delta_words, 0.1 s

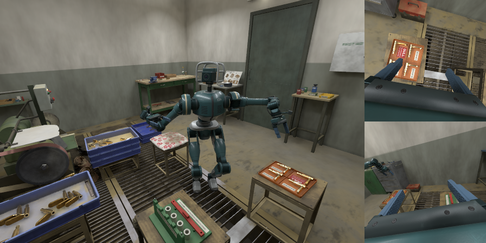R -150 438 1114, 77 7 -64, -64 -3 -77, 110. L 684 540 1076, 27 88 -40, -82 -1 -57, 110. Base. Camera 1437, -1 36 93, 100 4 0

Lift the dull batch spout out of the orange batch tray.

R right 0 L right 0 B488529507
